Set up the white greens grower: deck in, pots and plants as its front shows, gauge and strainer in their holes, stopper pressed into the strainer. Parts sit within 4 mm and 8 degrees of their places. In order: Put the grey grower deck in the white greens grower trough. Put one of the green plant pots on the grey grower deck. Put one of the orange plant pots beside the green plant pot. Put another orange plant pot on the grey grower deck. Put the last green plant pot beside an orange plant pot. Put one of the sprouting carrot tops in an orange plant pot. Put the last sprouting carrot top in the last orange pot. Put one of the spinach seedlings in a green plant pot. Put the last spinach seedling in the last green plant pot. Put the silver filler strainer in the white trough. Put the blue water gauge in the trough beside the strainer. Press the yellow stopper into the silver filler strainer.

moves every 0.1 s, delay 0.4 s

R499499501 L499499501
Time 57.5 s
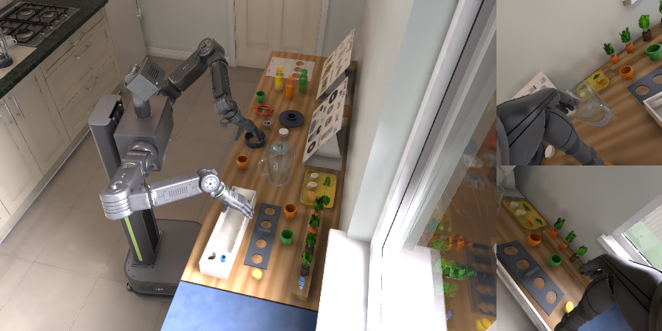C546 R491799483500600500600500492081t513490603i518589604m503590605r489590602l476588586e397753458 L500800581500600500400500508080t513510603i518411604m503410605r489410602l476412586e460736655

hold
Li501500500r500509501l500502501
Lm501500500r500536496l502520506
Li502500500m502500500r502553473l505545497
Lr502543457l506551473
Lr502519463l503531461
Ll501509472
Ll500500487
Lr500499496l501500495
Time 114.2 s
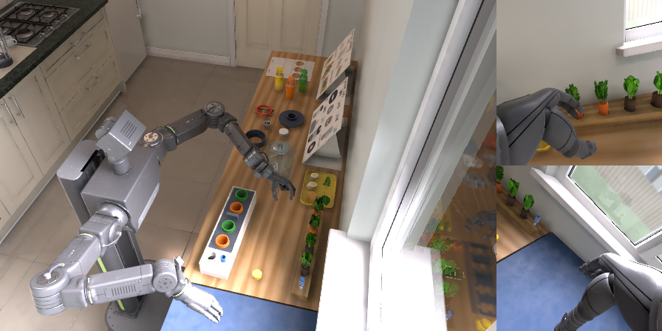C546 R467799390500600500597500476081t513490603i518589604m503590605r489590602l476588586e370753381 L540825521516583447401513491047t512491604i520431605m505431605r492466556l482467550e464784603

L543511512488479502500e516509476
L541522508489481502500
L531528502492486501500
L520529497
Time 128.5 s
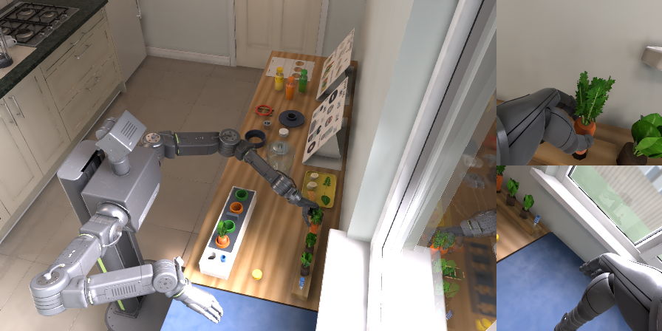C546 R467799390500600500597500476081t513490603i518589604m503590605r489590602l476588586e370753381 L565832497518571432403500474028t513481604i520440605m506440605r492467549l482467545e479790574

L450485518500526500500r499499499l500499499
L449488519500526500500
L448492519499526500500
L448495519499526500500
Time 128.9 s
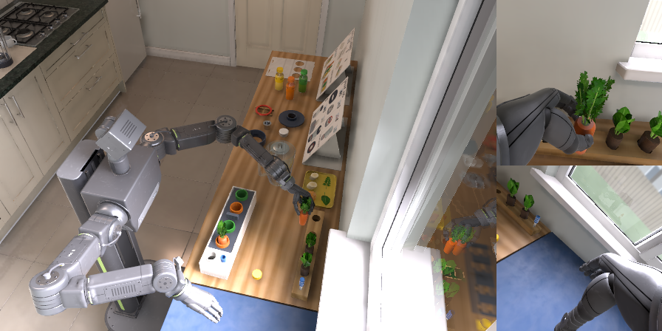C546 R467799390500600500597500476081t513490603i518589604m503590605r489590602l476588586e370752380 L551822502502571430400500497028t513481604i520440605m506440605r492466548l482466544e474785588

L447498519500526501500
L448500518500526501500
L447501518500526501500e482507520
L448503518499526500500e483506518
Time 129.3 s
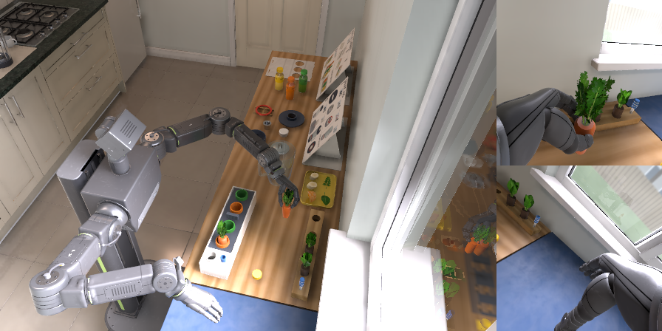C546 R467799390500600500597500476081t513490603i518589604m503590605r489590602l476588586e370752380 L534818507483571432403500525028t512481604i520440605m506440605r491465547l482465543e467786599

L448505518499526500500e483505517
L448507518500526501500e486503514
L448508517500526501500
L450508517500525501500
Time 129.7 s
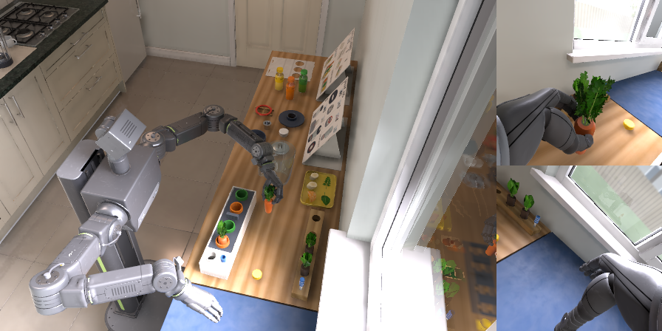C546 R467799390500600500597500476081t513490603i518589604m503590605r489590602l476588586e370752380 L517818513464571440414500551028t512481604i520440605m506440605r491465547l482465543e460788607

L456508514500522501500
L465507512500518500500
L476505508500512500500
L486503505500507500500
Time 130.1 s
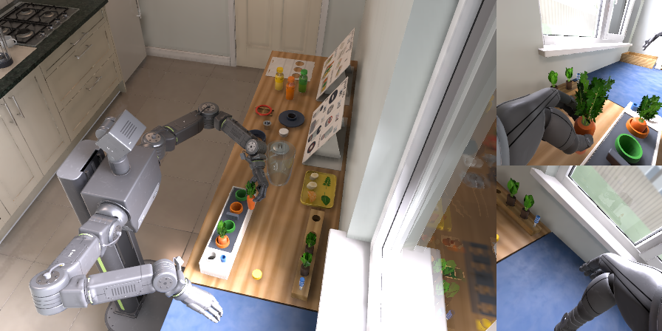C546 R467799390500600500597500476081t513490603i518589604m503590605r489590602l476588586e370753381 L500820519449571452432500573028t512481604i520440605m506440605r491465547l482465543e455790612

hold
hold
hold
hold
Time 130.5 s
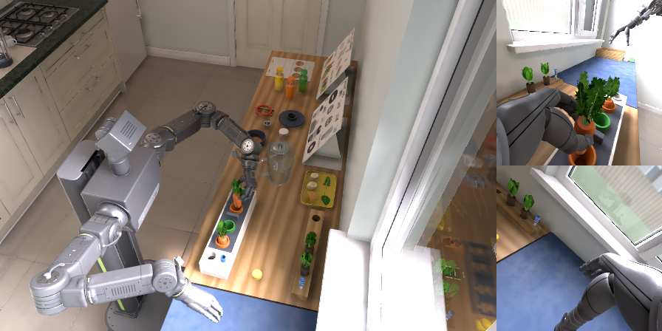C546 R467799390500600500597500476081t513490603i518589604m503590605r489590602l476588586e370753381 L489823523441571462446500584028t512481604i520440605m506440605r491465547l482465543e452790613

L501507502499500502500
L502516503497500503500t502489497m499505498r500499500
L502524503
L501528502
L500528501
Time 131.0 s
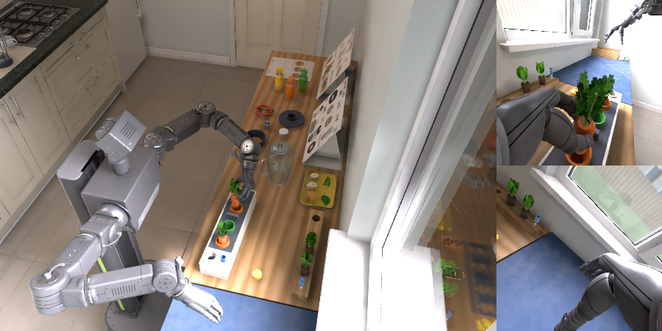C546 R467799390500600500597500476081t513490603i518589604m503590605r489590602l476588586e370753381 L488823523440571464448500585028t512481604i520440605m506440605r491465547l482465543e452790613

L499526501
L499521500
L499516500t500492499i500504499m500504499
L499510500t500497500i500501500m500501500
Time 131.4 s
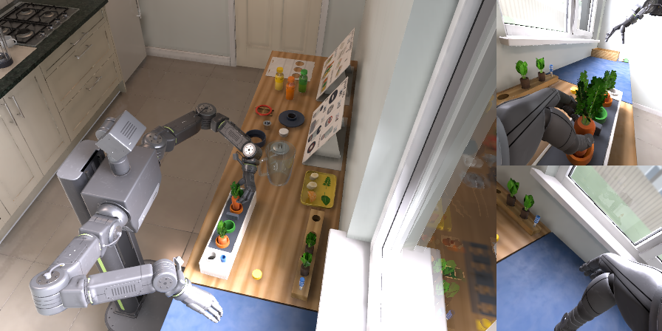C546 R467799390500600500597500476081t513490603i518589604m503590605r489590602l476588586e370753381 L489830524438569462448501585028t514481604i520440605m505441605r491464547l482465543e453794613

L499506501t500501500i500499500m500499500
L499502501t500501500m500499500
L499499501t500502500i500498500m500498500
L500497501t500502500i500497500m500498500
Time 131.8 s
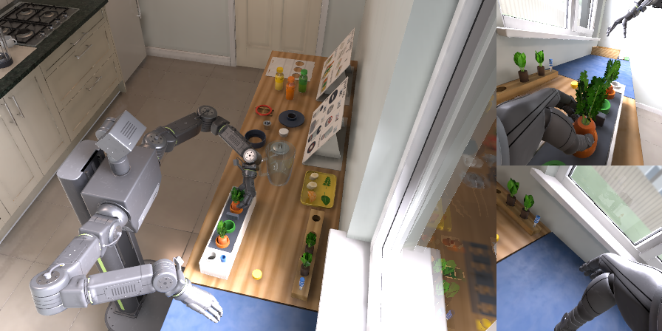C546 R467799390500600500597500476081t513490603i518589604m503590605r489590602l476588586e370753381 L489837524438569462448501585028t513481604i520440605m505441605r491464547l482465543e453796612

L501496501t500504500i500496500m500496500
Lm500496500r500500501l500500501
L501498501i500498500
Lr500502505l500502504
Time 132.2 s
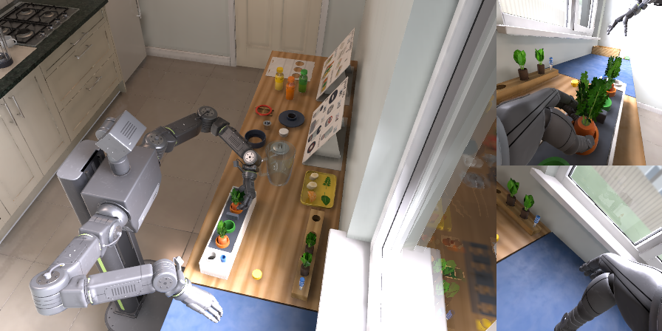C546 R467799390500600500597500476081t513490603i518589604m503590605r489590602l476588586e370753381 L489838524438569462448501585032t513483604i520438605m505438605r491464547l482465543e453796612

Lr500501503l500501503
Ll501502503
Lr500500502l501501503
hold
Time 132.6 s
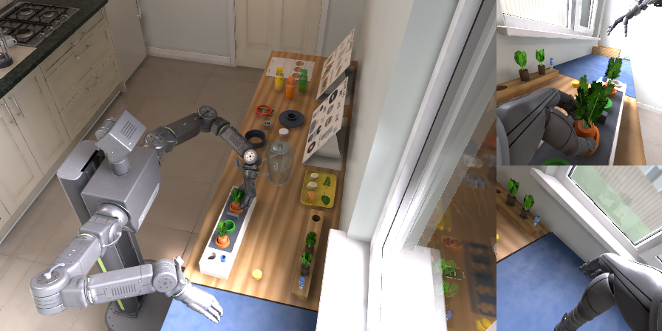C546 R467799390500600500597500476081t513490603i518589604m503590605r489590602l476588586e370753381 L489838524438569462448501585040t513487604i520435605m505434605r491464548l481465544e453796612

hold
Lr500500502l500500501
hold
L502495502t499502500i500498500m501498500r500500502
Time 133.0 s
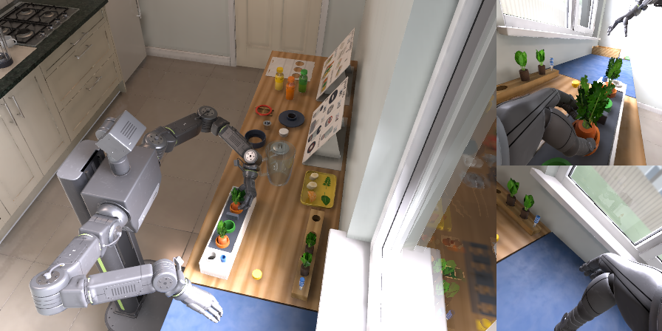C546 R467799390500600500597500476081t513490603i518589604m503590605r489590602l476588586e370753381 L490838524438569462448501585040t513487604i520434605m505434605r491466553l482468549e453796612

L508489506
L519480509500499500500
L531472511500496500500t500501500e508492494
L539473505500491500500t500501500i500499500m500499500e513491490
L541482494500485500500t500501500
L540494483500480500500
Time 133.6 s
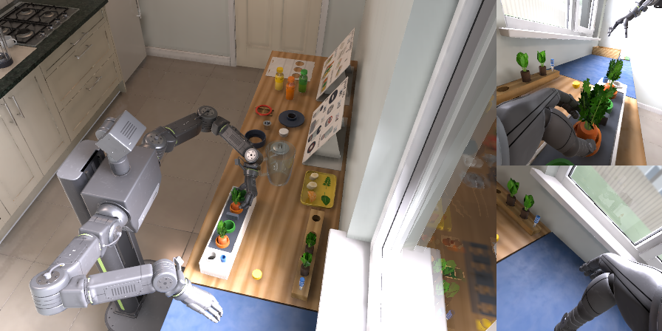C546 R467799390500600500597500476081t513490603i518589604m503590605r489590602l476588586e370753381 L492835526438569462448501585043t512489604i520433605m506432605r492466555l482468550e453795612

L537501476501477500500
L535504474501476500500
L534504473501475499500
L534504473500475499500
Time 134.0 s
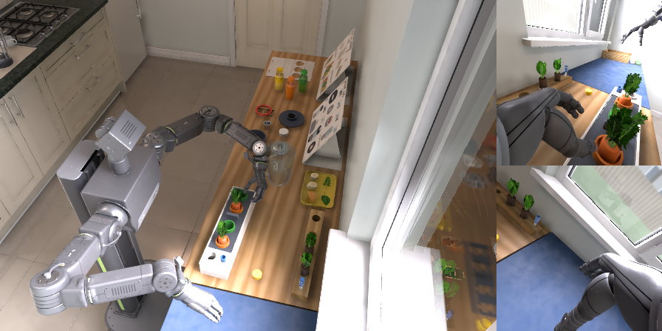C546 R467799390500600500597500476081t513490603i518589604m503590605r489590602l476588586e370753381 L505828525444568454437500578045t512489604i520432605m506432605r492466555l482468550e457793609

L533504473500475499500
L533505473500475499500e517491481
L533504472501475499500e519486478
L533504472501475499500e521481474
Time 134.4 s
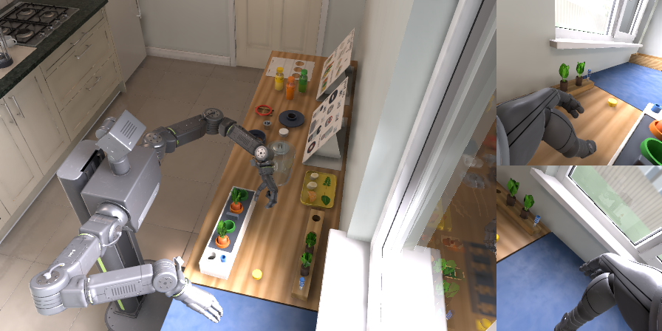C546 R467799390500600500597500476081t513490603i518589604m503590605r489590602l476588586e370753381 L518830516457569442419499558045t512490604i520432605m506432605r492466555l482468550e461794604

L532504472501475499500e521477472
L532504473500476499500e522479467
L532504473500476499500e520490465
L533503472500476499500e518501464
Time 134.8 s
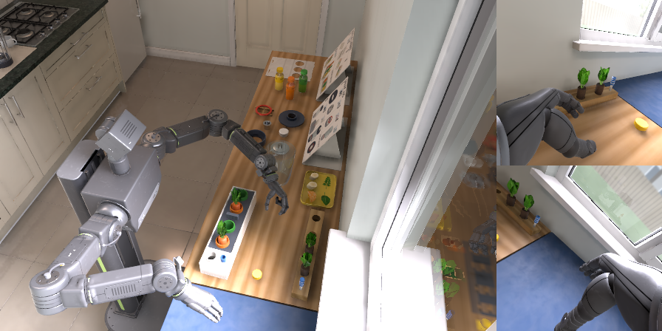C546 R467799390500600500597500476081t513490603i518589604m503590605r489590602l476588586e370753381 L530832507475570433406498534045t512490604i520432605m506432605r492466555l482468550e467790598

L534503471500475498500e517513461
L534503471500476498500
L533504472500476498500
L529504475500479499500
